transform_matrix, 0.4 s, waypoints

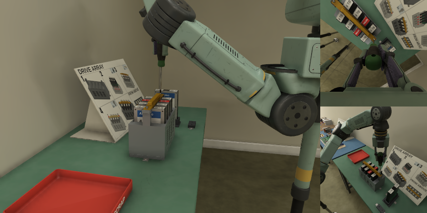R 592 -267 331, 1 -5 -100, 69 -72 5, 31. Base. Camera 406 682 385, 19 -95 -27, -98 -20 1
matrix: 0.723 0.691 0.010 0.592 0.691 -0.721 -0.054 -0.267 -0.030 0.046 -0.998 0.331; gripper: 0.031
base: 0.000 0.000 0.000

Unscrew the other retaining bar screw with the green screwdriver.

matrix: 0.994 0.105 0.013 0.591 0.105 -0.993 -0.049 -0.264 0.008 0.050 -0.999 0.336; gripper: 0.001
